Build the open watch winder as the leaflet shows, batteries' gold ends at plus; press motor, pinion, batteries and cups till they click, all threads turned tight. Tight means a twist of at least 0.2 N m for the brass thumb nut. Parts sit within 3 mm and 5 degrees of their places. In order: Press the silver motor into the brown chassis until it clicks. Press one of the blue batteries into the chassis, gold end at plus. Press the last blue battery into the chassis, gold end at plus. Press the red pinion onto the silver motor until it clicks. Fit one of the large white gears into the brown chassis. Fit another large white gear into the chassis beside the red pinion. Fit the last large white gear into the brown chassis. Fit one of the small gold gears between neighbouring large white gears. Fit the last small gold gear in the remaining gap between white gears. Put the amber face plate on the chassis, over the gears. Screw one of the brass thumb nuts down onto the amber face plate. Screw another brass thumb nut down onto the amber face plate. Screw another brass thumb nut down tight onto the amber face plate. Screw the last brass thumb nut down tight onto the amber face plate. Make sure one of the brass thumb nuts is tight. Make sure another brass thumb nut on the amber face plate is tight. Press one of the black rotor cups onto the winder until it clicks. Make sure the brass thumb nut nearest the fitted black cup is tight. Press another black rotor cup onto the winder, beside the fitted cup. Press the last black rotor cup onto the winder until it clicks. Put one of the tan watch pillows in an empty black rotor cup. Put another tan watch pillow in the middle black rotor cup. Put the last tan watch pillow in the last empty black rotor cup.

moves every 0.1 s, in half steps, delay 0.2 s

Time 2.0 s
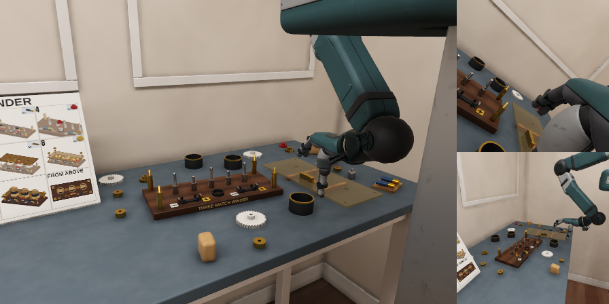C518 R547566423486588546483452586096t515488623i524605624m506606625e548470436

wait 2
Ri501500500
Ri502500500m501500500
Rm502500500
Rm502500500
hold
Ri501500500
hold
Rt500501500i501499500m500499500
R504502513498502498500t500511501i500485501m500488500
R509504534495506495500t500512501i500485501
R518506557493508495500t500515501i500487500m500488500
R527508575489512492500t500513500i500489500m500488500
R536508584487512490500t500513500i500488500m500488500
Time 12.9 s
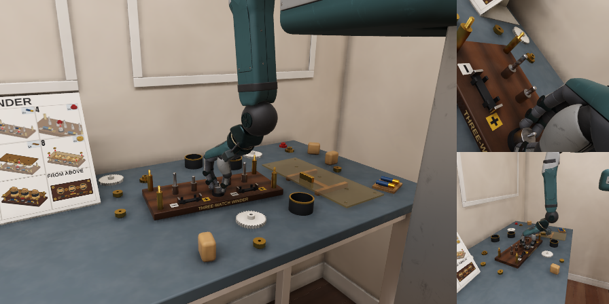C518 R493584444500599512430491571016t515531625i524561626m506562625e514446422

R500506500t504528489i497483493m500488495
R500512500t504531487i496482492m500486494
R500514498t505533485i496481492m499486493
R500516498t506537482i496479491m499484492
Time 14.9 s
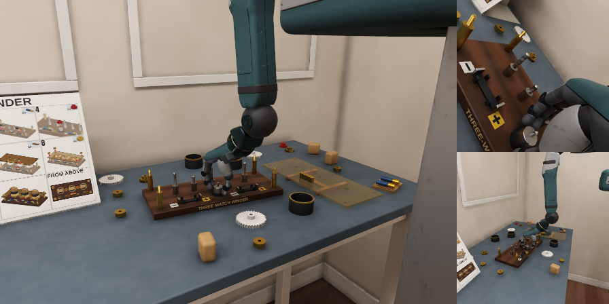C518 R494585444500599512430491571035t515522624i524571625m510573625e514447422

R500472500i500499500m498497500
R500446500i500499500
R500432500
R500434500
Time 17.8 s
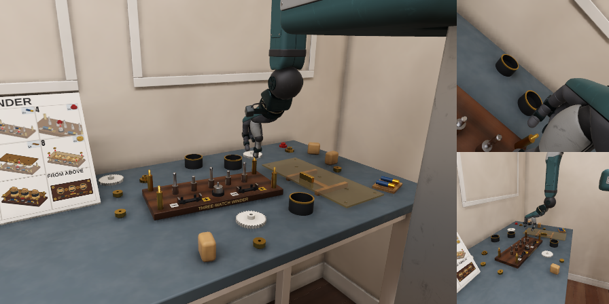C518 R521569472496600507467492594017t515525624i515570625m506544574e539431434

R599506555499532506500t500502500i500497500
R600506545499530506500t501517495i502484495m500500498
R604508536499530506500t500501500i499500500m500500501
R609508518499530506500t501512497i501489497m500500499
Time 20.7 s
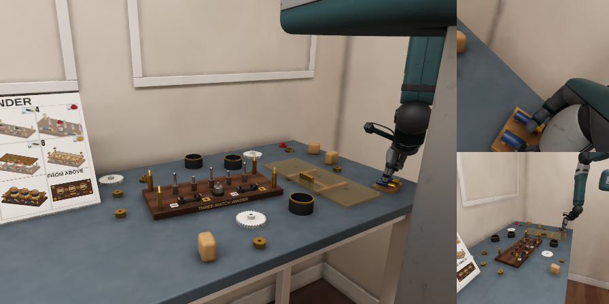C518 R612588464485597518566496575011t515528624i515564625m506544574e604451432

hold
R502500500
Ri500501500
R500500500
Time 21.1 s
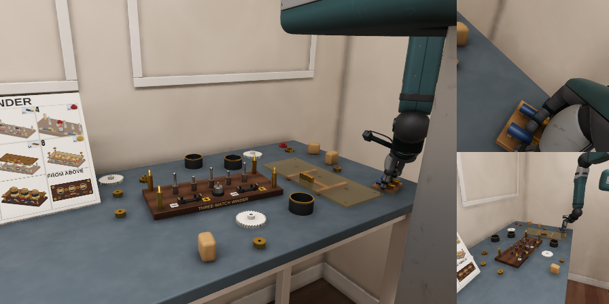C518 R612590464485597518567496575011t515528624i515565625m506544574e604453432

hold
hold
R500502500
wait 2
Rt500505500i500495500
hold
R500502500t500505500i500495500
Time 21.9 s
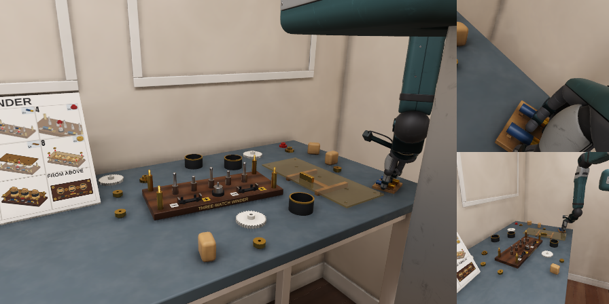C518 R612590464485597518567496575010t515529624i515565625m506544574e604453432

Rt500500499i501494500
Ri501494500
Ri501493500
Rt500504500i500496499
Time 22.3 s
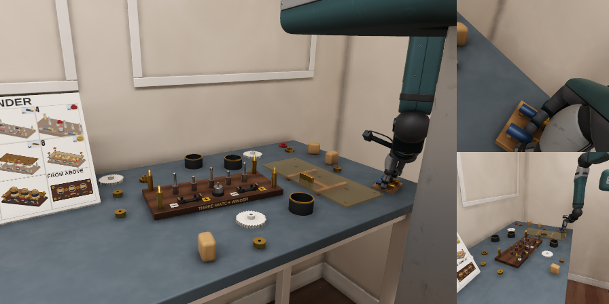C518 R612590464485597519567496574007t515529624i516560626m506544574e604453432

Rt501510498i501491496m500500498
Rt501516496i502487494m500500497
Rt502517495i503485494m500500497
Ri502486495m500500497
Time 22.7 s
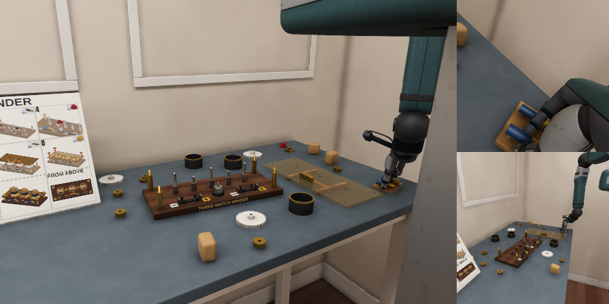C518 R612590464485597518567496574006t515530625i516557625m506544573e604453432

Ri502488496m500500497
Rm500500497
Rm500500497
Rm500500497
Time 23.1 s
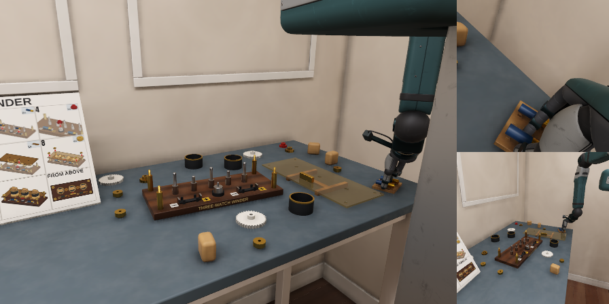C518 R612590464485597518567496574005t515530625i516557625m506544569e604453432

R500500500m500500497
Rm500500497
Rm500500497
Rt503517495m500500497
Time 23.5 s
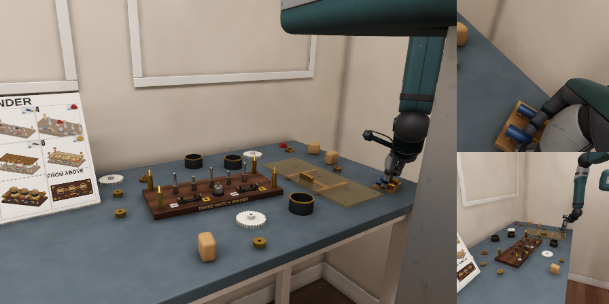C518 R612590464485597518567496574005t514530625i516556625m506544566e604453432

Rm500501498
hold
R500502500
R498504500i502489496
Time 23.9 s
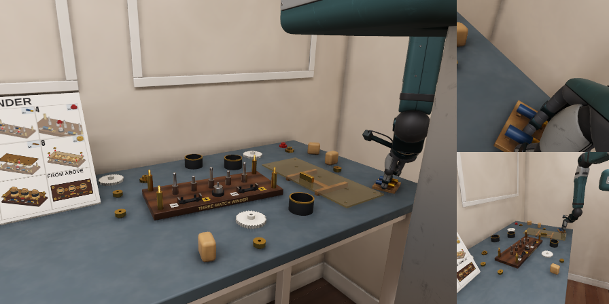C518 R612590464485597518567496574006t514530625i516556625m507545563e604453432

R498506500
hold
Rt504517495
hold
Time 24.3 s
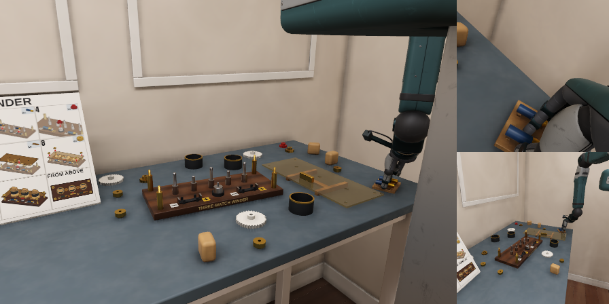C518 R612590464485597518567496574006t514530624i517557625m507545563e604453432

hold
R498480500
R498452500500500500500
R500424500t503513496i501490497
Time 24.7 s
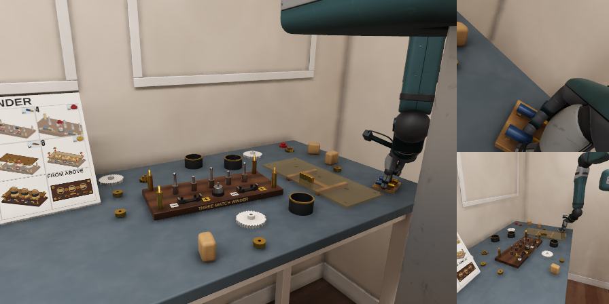C518 R612589464485597518567496575003t515532624i517556625m507545563e604451432

R496408501t502508498i500494499
R471410504500494500500t501507498i500495498
R442426508500486500500t500507498i501492497
R416456508500480500500t501509497i502490496
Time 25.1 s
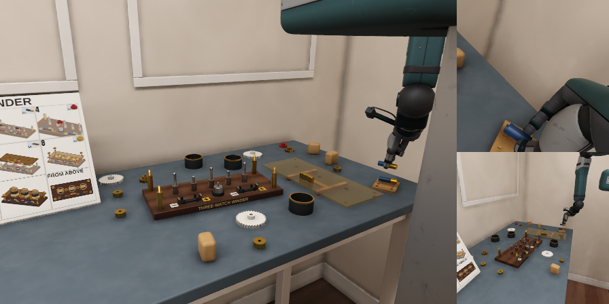C518 R610571464485597518565496576003t516534624i516558626m507545563e602434432

R398484505500478502500t501510497i502488496
R391498500500476502500t501512496i502487495
R389502496500474502500t501513496i502486495
R389502488500474502500
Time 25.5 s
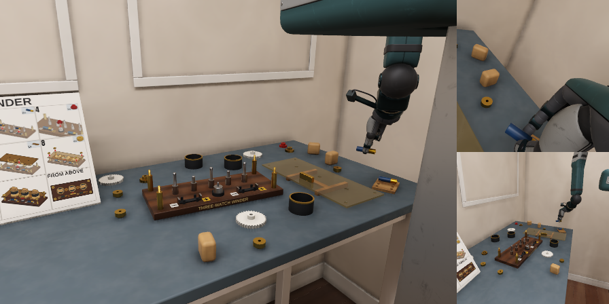C518 R590565465482597515552496585002t516534624i516557625m507545563e589428435

R390500482500474502500
R390500476502472502500
R391500472502472502500
R394500468500472502500
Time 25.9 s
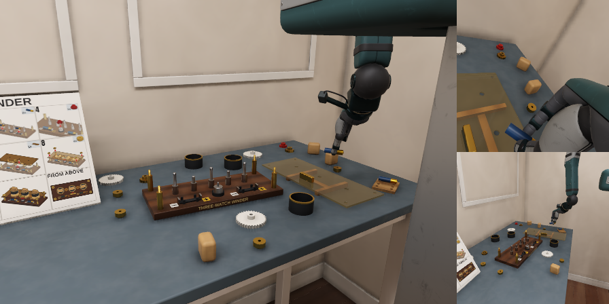C518 R567565461479597512535496594002t516534624i516557625m507545563e572428438

R394500468500472502500
R392500476500472502500
R391500486501472504500
R388500491501474504500
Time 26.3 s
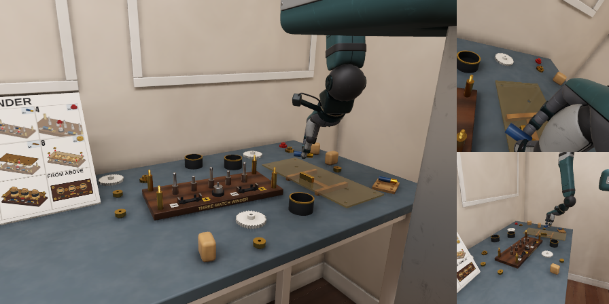C518 R545565455476597507514497599002t516534624i516557625m507545563e554429437

R388500491499474504500
R389498486499476504500
R390498482499476504500t500513496
R391500474499476504500
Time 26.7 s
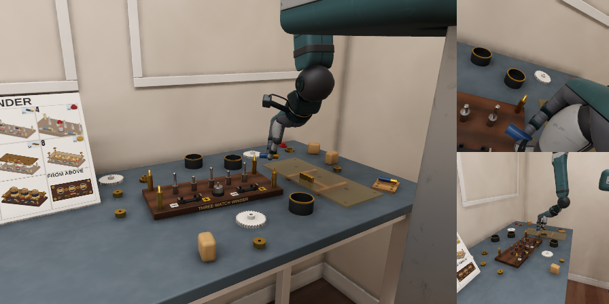C518 R521565453473596502495496600002t516534624i516557625m507545563e537429432

R393500470499476504500
R396500462499476504500
R399498457499476504500
R402502451499476504500
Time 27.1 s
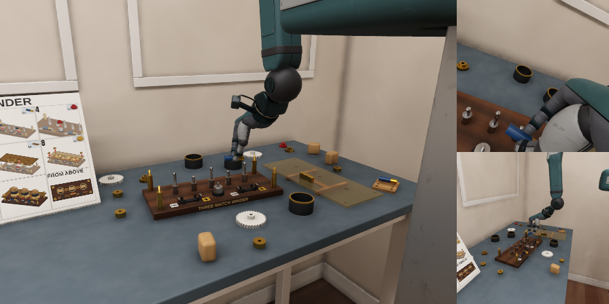C518 R499565446471596497478496597002t516534624i516557625m507545563e522429425

R406510452499478504500
R426536457498482502500
R450560466498488502500
R474562482500494502500
